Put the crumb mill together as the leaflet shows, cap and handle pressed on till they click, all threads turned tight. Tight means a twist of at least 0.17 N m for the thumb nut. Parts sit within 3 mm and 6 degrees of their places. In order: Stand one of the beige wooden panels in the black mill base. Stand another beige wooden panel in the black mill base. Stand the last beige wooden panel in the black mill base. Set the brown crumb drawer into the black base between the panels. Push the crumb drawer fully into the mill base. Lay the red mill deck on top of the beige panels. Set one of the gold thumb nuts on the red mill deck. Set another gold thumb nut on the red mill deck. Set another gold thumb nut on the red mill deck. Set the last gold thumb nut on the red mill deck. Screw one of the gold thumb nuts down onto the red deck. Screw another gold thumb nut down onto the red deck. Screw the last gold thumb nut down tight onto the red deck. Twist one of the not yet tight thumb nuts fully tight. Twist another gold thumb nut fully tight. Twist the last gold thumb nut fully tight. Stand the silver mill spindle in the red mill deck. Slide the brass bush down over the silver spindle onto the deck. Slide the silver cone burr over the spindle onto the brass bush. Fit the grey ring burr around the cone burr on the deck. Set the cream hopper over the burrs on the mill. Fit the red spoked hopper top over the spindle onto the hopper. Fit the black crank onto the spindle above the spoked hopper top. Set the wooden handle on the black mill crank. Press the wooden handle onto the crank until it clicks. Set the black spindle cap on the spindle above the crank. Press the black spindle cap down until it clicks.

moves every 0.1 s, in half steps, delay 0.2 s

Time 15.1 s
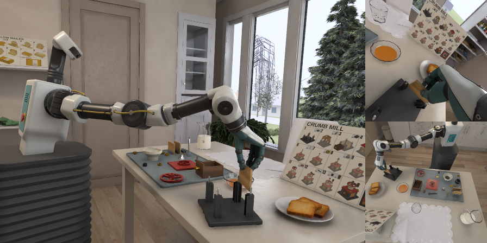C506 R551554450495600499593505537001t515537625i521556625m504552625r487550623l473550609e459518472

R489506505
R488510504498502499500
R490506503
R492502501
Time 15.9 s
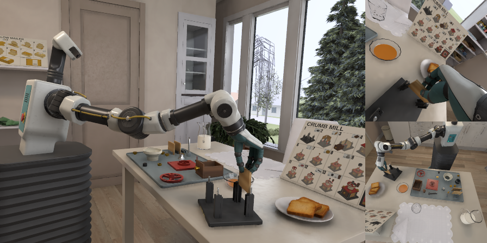C506 R550557450496600498593504536001t515537625i521556625m504552625r487549622l473550609e457524468

hold
R492518501
R492540501
R492550501
R493548503
R492538501
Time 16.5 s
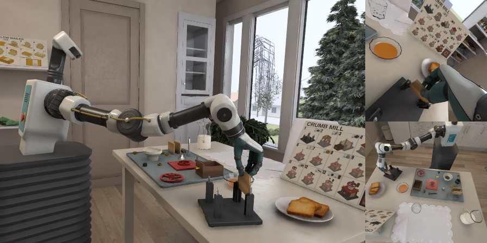C506 R550561450496600498593505536001t515537625i521556625m504552625r487549622l473550609e456527466

R492528501
R493518503
R493516503
R493510503
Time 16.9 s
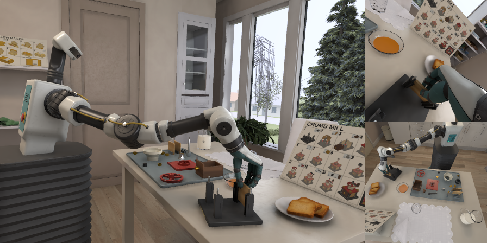C506 R550570450496600498593504536001t515537625i521556625m504552625r487550622l473550609e454531464

hold
hold
R492496501t497513496i499493498m501494497
R492494501t499504499i500498499m500498499r500499500
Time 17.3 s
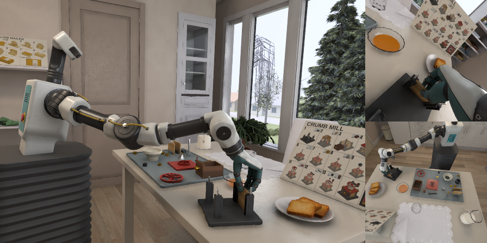C506 R550573450496600498593504536001t515537625i521556625m504552625r487550622l473550609e454532465

Rt500499500i500501500m500501500r500501500l500501500
R492492501t500497500i500503500m500503500r500504500l500504500
R492476501t500495500i500505500m500505500r500503499l500505500
R492460501t500489499i500513500m500512500r500520501l500514500
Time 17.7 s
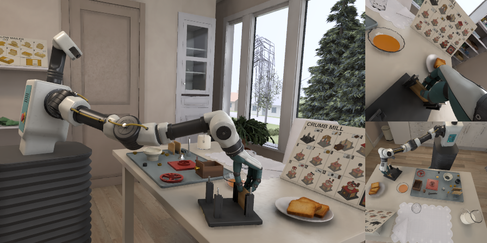C506 R550573450496600498593504536003t515536625i521557625m504553625r487550622l473551609e454532464

R493466503t500492499i500510500m500512500r500517500
Ri500505500r501512500
R493496503t500499500m500503500l500507500
hold
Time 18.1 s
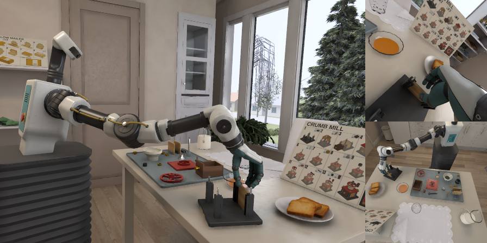C506 R550568450496600498593504536023t515528625i521567625m504564625r487565623l473562609e455531464

hold
hold
R493490500
R493476500501500498500e503474510
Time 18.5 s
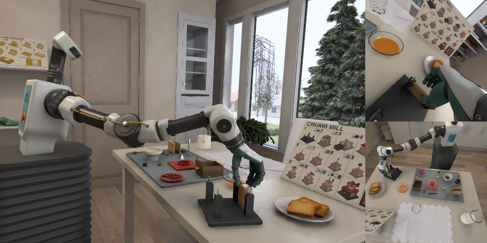C506 R550568450496600498593504536025t515526625i521567625m504567625r488568622l473569609e455531465

R492458501e502450514
R492442501e503430519
R490440503e509422526
R493448503e510416527
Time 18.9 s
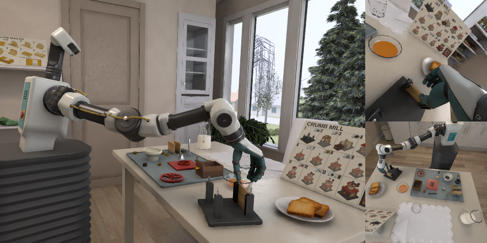C506 R550562450497600499593503536025t515526625i521567625m504567625r488568622l473569609e455526466

R492454504501500498500e507414525
R490448503e501418513
R487436501502500497500e496426502
R487442501501500496500e494440498
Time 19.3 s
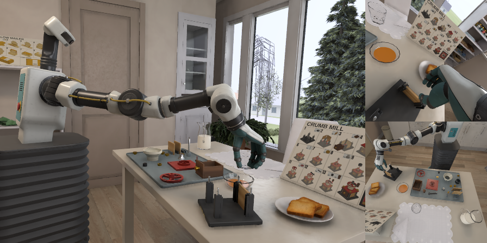C506 R550551450497600500593503536025t515526625i521567625m504567625r488568622l473569609e457509470

R489464502e494460498
Re500484500
hold
hold
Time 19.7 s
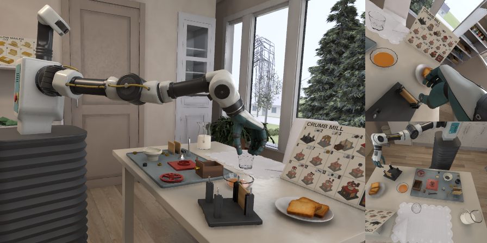C506 R550542450499600500593501536025t515526625i521567625m504567625r488568622l473569609e455496471

R493490503501500498500
hold
B500500505
B501502519
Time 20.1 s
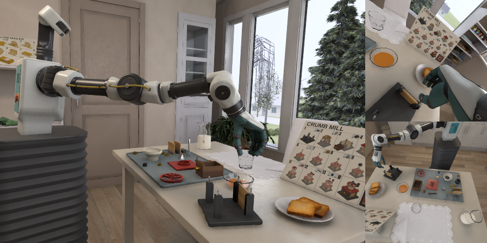C506 R550542450499600501593501536025t515526625i521567625m504567625r488568622l473569609e456496471

R489496505 B501503537
B501504548
B501504549
B502504538
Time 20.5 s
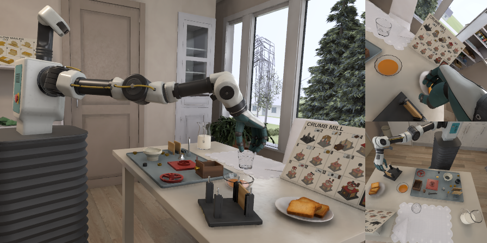C506 R555542467499600501590501543025t515526625i521567625m504567625r488568622l473569609e458496478

B501502519
hold
hold
hold
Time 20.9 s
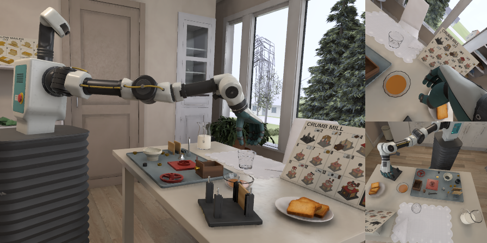C506 R559542489499600500586501551025t515526625i521567625m504567625r488568622l473569609e462496493

hold
hold
hold
hold
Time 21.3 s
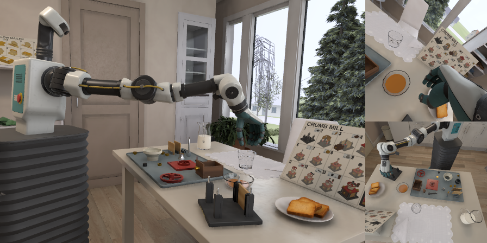C506 R559542487499600501586501551025t515526625i521567625m504567625r488568622l473569609e462496492

hold
R489496509t500497500i500503500m500503500r500502500l500503500e493540485
R484498526498500499500
R481502533497498500500t500498500
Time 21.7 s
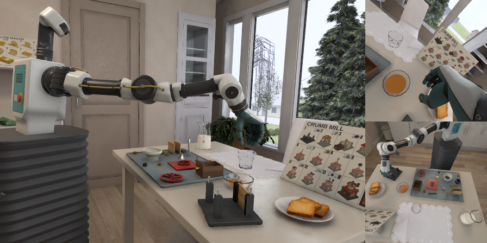C506 R559542488499600501586501551025t515526625i521567625m504567625r488568622l473569609e462496492

R483498532
R481498548500498500500
R473502577497498500500
R468506602494498501500
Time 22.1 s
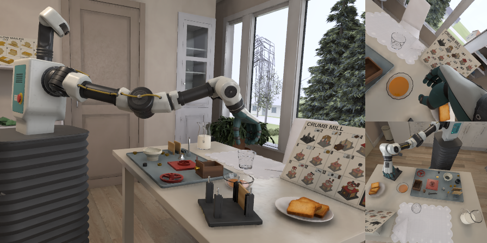C506 R557543494499600499586501551030t515524624i521570625m504570625r488570622l473572609e459508488

R466508611494496501500
R466508611496496499500
R463506608
R460506609497498500500
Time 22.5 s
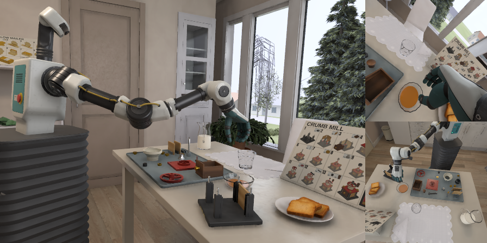C506 R551545515498600495584504553030t515524624i521570625m504570625r488570622l473572609e457518490

R462508607497496500500
R460508609497496500500
R457508607
R454508604498498499500
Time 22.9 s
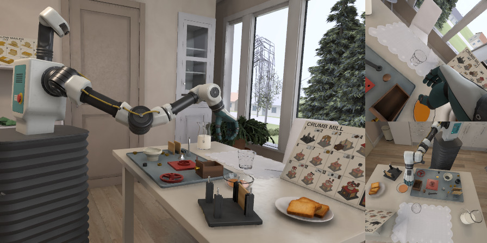C506 R544548538499600493583505555030t515524624i521570625m504570625r488570622l473572609e455526502

R452508603
R452508600498498499500
R449508604
R446508601
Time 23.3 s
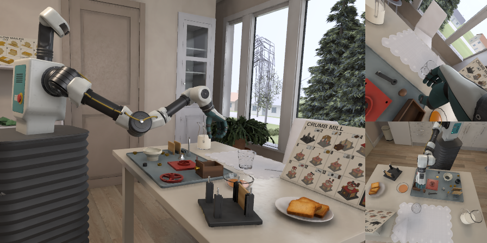C506 R535550560499600492583505556030t515524624i521570625m504570625r488570622l473572609e450532517

R444508600501498498500
R442508596
R441508595501500498500
R438508596503500500500
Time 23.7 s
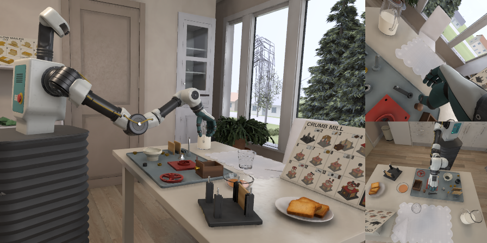C506 R524553582500600492582505557030t515524624i521570625m504570625r488570622l473572609e443536533

R437508597504500498500
R435506593506500499500
R434508591
R432508589504500501500
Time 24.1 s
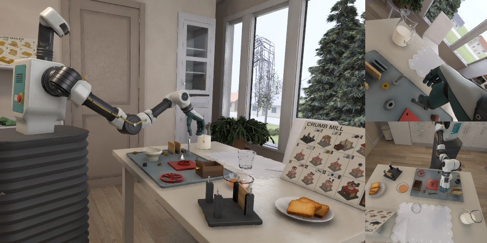C506 R511555602501600494582503557030t515524624i521570625m504570625r488570622l473572609e433537547

R430508590504502501500
R428510589506502499500
R430514586506502499500
R440526572504500501500
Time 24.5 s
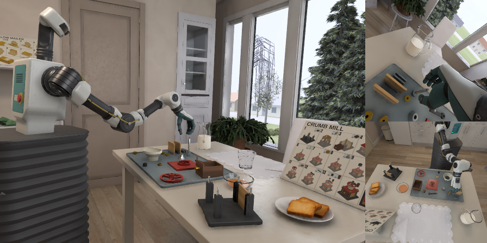C506 R497557621500600497583501556030t515524624i521570625m504570625r488570622l473572609e423536558

R460542547504500501500
R481542521
R491524506
R497504500
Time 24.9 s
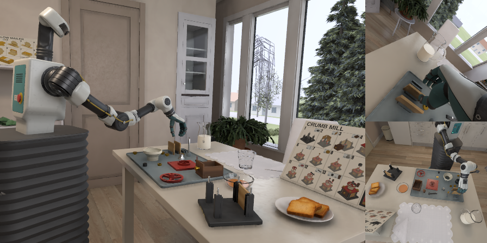C506 R487565635500600500583500556030t515524624i521570625m504570625r488570622l473572609e414535565

hold
hold
R500508497t500506500i500496500m500495500r500494499l500495500
R502522497
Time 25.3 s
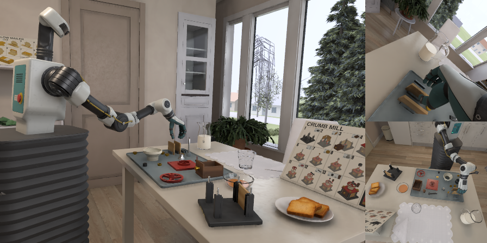C506 R487567635500600500583500556030t515524624i521570625m504570625r488570622l473572609e413536565

R501532498t500506500i500496500m500495500r500494500l500495500
R500530500t500505500i500496500m500495500r500495500l500495500
R498522499t500504500i500496500m500495500r500496500l500495500
R497514498t500504500i500496500m500495500r500495500l500495500
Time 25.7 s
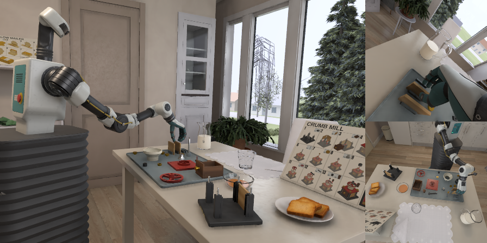C506 R487572635500600500583500556020t515530625i521566625m504565625r488564622l473567609e413537564

Rt500505500i500495500m500495500r500495500l500495500
Rt500505500i500496500m500495500r500495500l500495500
Rt500505500i500495500m500495500r500495500l500495500
R497496500t500505500i500495500m500494500r500495500l500495500
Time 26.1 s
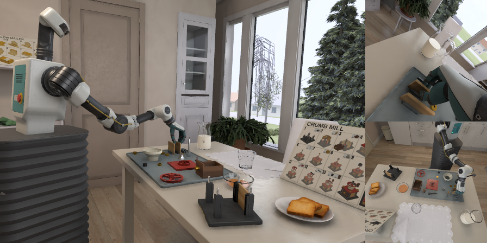C506 R487575635500600500583500556009t515535625i521561625m504558626r488558622l472561609e413538563

Rt499500500i500495500m500499500r500495500l500495500
Rt500504498i500499499m500498499
Rt501512496i500497498m500498498r500499499
Rt502519493i499495497m500496497r500498499
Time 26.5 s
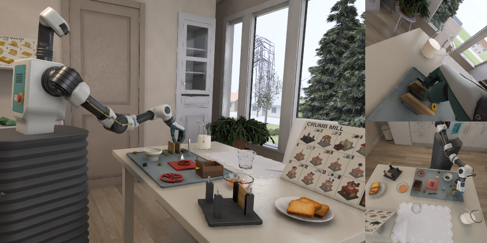C506 R487575635500600500583500556004t515536625i521556626m504555626r488552622l472554609e413538563

R498492499t502520493i499493498m500495498
R498474499t501518493i499492497
R497452500
R496442499t501516494m501494497r501496498
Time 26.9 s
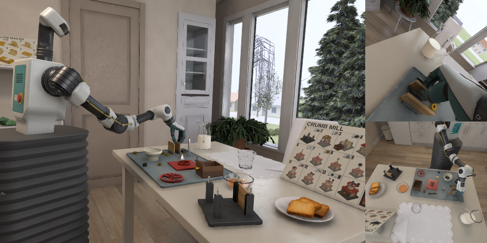C506 R487575635500600500583500556002t515539624i520557625m503555626r487553622l472553609e413538563

R496444499
R498464499
hold
Ri500490497r500499500
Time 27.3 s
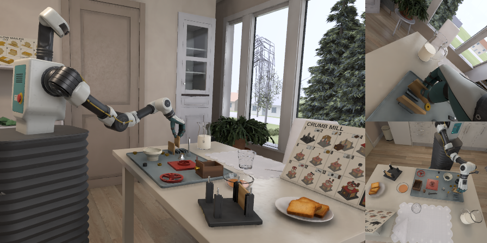C506 R487564635500600501583499556001t516540624i520558625m504555625r488551621l472553609e413536565

hold
R498492496
R504480481499504502500
R512470462499512502500
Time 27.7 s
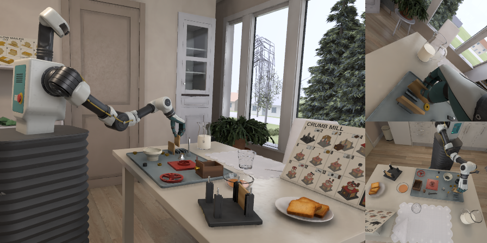C506 R488564635500600500583500556001t516539624i521558626m504555625r488552622l472553609e414536565

R524472434498520503500
R533484411498526506500
R539492398498530506500
R541492397499530504500
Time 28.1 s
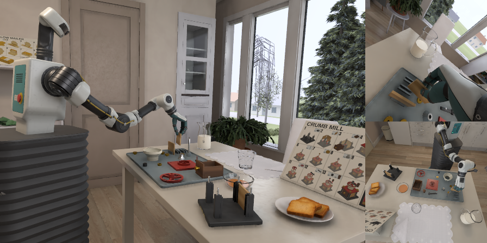C506 R491560624498600499588502547001t516539624i521558626m504555625r488552622l472553609e415537562

R538492397499530504500
R536490396498530506500
R536490396498530506500
R533490396499530504500
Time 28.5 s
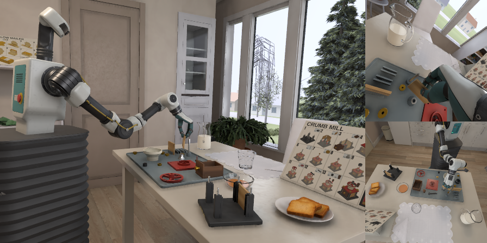C506 R500559603494600500596506526001t516539624i521558626m504555625r488552622l472553609e422543552

R532492395498530503500
R532492395498530503500t499516494i500490496r500498499
R530490394499530502500
R529490396499530502500
